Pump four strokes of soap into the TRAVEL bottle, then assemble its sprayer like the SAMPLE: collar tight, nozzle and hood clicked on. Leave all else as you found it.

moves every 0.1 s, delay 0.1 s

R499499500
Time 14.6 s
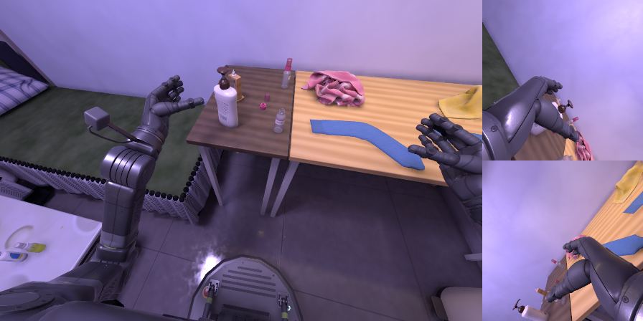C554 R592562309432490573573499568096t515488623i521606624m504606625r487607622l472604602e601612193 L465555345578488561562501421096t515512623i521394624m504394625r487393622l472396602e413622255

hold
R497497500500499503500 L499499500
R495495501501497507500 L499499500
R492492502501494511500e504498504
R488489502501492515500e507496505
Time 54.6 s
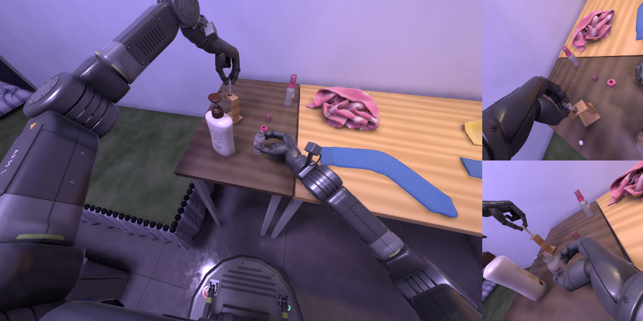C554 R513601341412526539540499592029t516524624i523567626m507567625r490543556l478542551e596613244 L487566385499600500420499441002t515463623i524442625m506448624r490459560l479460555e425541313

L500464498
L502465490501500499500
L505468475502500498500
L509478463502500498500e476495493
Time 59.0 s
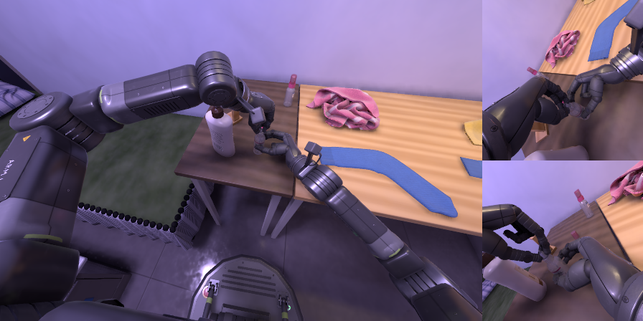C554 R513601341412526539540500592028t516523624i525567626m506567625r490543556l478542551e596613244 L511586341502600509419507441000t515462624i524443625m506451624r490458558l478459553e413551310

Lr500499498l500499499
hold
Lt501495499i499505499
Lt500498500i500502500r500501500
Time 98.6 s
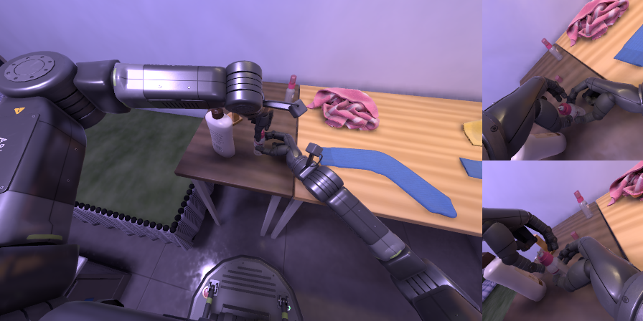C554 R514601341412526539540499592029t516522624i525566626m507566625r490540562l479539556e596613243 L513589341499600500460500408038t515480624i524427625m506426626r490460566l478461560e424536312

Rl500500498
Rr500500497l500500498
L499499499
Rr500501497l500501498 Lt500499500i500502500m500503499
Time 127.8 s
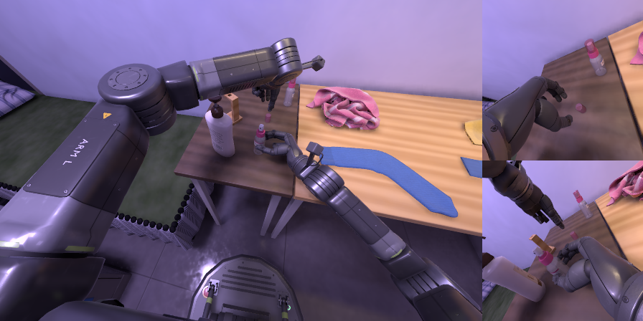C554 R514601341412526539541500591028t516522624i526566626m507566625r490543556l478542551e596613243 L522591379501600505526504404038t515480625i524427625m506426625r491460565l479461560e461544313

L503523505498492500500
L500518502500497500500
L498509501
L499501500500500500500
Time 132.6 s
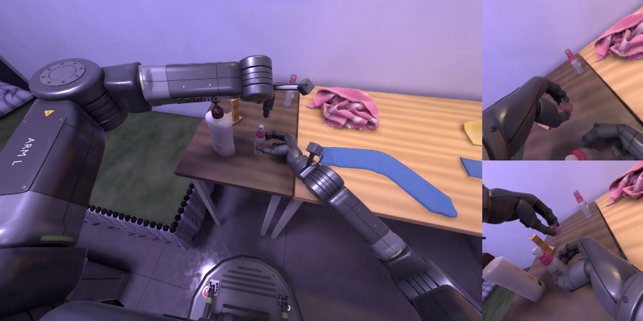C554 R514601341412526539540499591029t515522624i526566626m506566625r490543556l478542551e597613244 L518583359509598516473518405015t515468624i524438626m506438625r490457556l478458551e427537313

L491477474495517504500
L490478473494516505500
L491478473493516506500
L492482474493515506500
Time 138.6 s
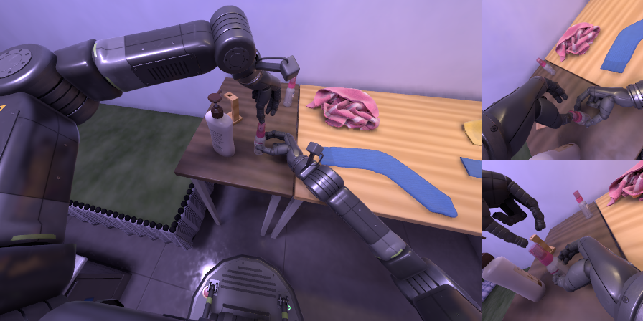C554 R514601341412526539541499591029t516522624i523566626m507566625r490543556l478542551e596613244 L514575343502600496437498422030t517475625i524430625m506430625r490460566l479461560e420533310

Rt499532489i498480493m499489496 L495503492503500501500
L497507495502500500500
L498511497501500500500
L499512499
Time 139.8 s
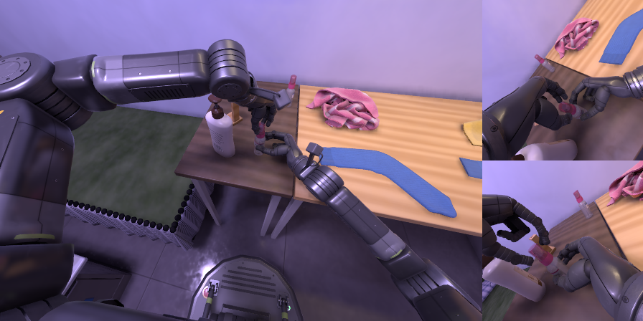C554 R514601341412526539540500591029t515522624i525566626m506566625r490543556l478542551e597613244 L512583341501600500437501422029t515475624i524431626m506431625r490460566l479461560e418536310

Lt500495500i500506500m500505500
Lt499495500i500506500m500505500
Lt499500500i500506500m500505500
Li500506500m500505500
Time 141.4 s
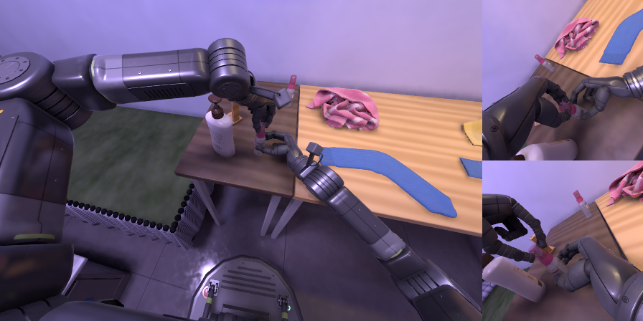C554 R514601341412526539541500591029t515522624i525566626m506566625r490543556l478542551e596613244 L512583341501600500437501422016t515470625i523439625m506438625r491459557l479460552e418535310

R500501498t501500500i500499500m500499500 L499498499t499500500i500501500m500500501r500501502l500501501
R501501498t500499500i500501500m500501500 L499499499t500501500i500499500m500499500
Rt499499500i500501500m500501500 L500500499t500502500i500498500m500498499r500500501
R501500499t499499500i500502500m500502500 L500495499t500502500i500497500m500497499
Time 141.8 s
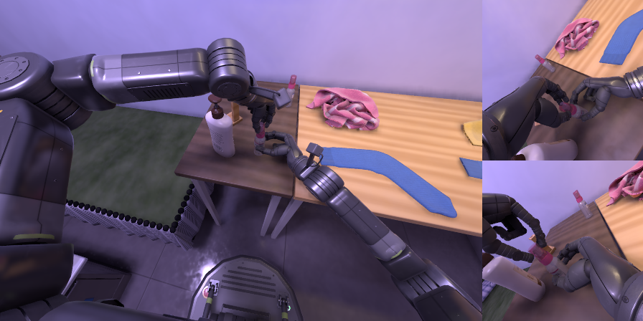C554 R515602341412526539541500591033t516520625i525568626m506567625r490543556l478542551e597613243 L512582341501600501437501422019t515472625i524438626m506437625r491460559l478461553e418535310

R502499499t499498500i500502500m500503500 L500487499t500502500i500497500m500497500
R505498497t499493499i499510499m500508500r500498503l500499503 L499479498501500500500t500507499i500492499m500492500r500500502l501500502
R509497495t499490500i499514499m500513500r500497504 L498474497502499499500t500509499i500489499m500490500r500500503l500500503
R515495492i499513499m500513500r500498507l501498506 L497470494504498497500i500491500r500500503
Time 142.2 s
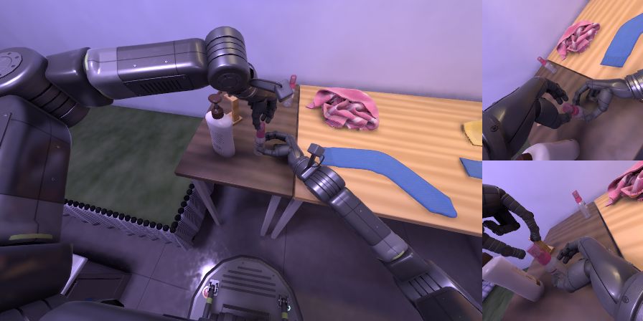C554 R516602340412527539541499591043t515515624i525574626m507573625r490542558l478541552e599612242 L512576341501600502437502422029t515476625i524432625m506431625r491460560l479461554e417532309

R521493491t500496500i500507500m500508500l501499504 L494469491508497494500t500504500
R528490491i500502500r500500504l500500503 L493469488511497492500r500500502l500500502
R532487492t500501500l500500502 L492471487512496492500e482490490
R535484494r500500502 L492472488512496492500r499500502e484490490
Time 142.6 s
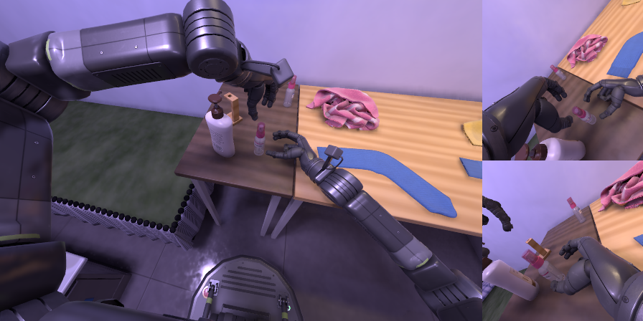C554 R527599337412527539541499591059t515510624i524584626m507583625r490540564l478540557e609606236 L510563337510598515442518421042t515482624i524425625m506425625r491460563l478461557e411528306

R536483495r500500502 L493474489511496492500r499500502l501500502e486492491
R534484495l501500501 L495481491508497494500e491498495
R529486495 Lr500499502e496499498
R518490497 L499498499
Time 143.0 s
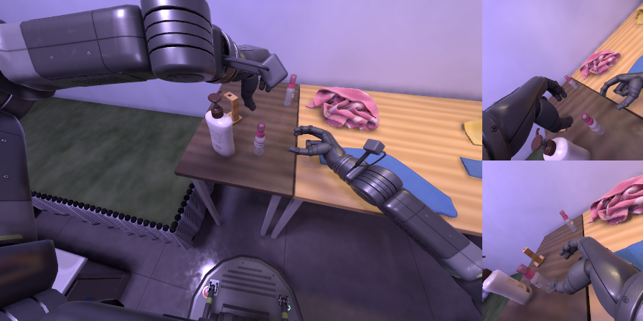C554 R543591334412526539541499591058t515510625i524584626m507583625r490540566l479540559e621592230 L508553334519594529449535422042t515482624i524425625m506425625r490460565l479461559e407526303

R508495499 L499499500500500500500
hold
hold
hold
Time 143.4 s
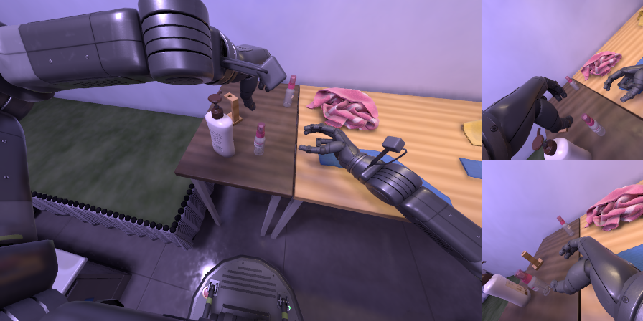C554 R546590334412526539541499591058t515510625i524584626m507583625r490540566l479540559e623590230 L508553334519594529449535422042t515482624i524425625m506425625r490460566l479461559e407526303

hold
hold
R498499499
hold
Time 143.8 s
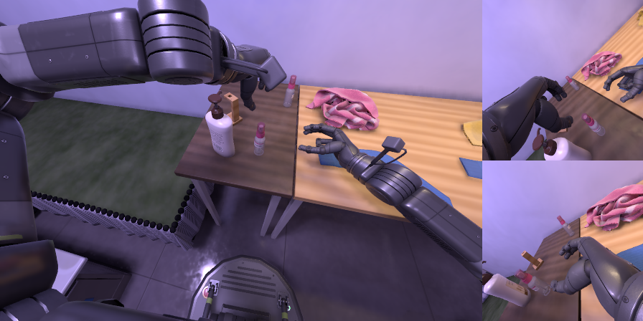C554 R546590334412526539541499591058t515510625i524584626m507583625r490540566l479540559e623590230 L508553334519594529449535422042t515482624i524425625m506425625r490460566l479461559e407526303

hold
hold
hold
hold
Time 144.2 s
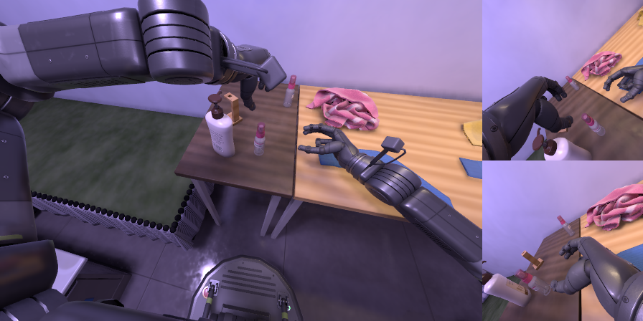C554 R545590334412526539541499591058t515510625i524584626m507583625r490540566l479540559e623591230 L508553334519594529449535422042t515482624i524425625m506425625r490460566l479461559e407526303

hold
hold
hold
hold
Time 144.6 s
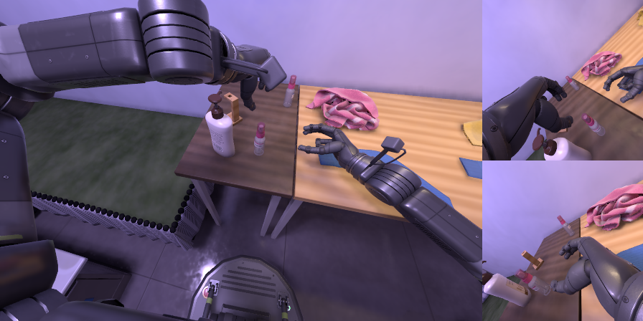C554 R545590334412526539541499591058t515510625i524584626m507583625r490540566l479540559e623591230 L508553334519594529449535422042t515482624i524425625m506425625r490460566l479461559e407526303

hold
hold
hold
hold
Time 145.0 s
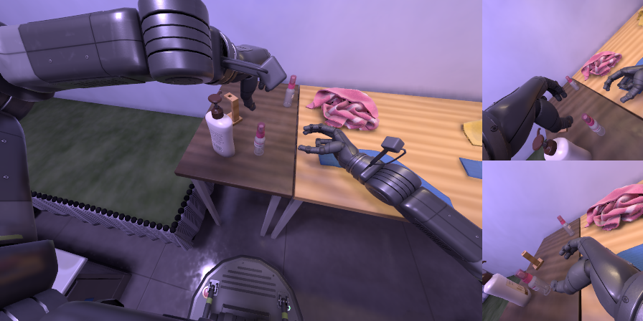C554 R545590334412526539541499591058t515510625i524584626m507583625r490540566l479540559e623590230 L508553334519594529449535422042t515482624i524425625m506425625r490460566l479461559e407526303

hold
hold
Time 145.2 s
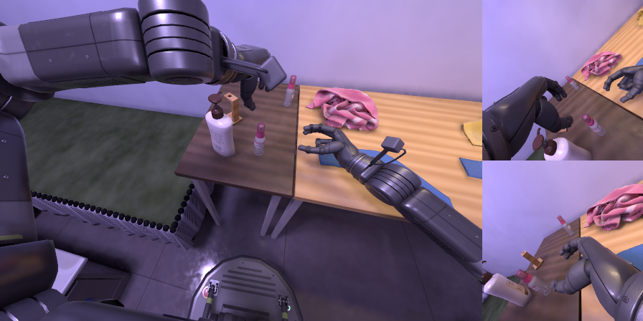C554 R545590334412526539541499591058t515510625i524584626m507583625r490540566l479540559e623590230 L508553334519594529449535422042t515482624i524425625m506425625r490460566l479461559e407526303

hold
hold
hold
hold
hold
hold
hold
hold
R499499499
done
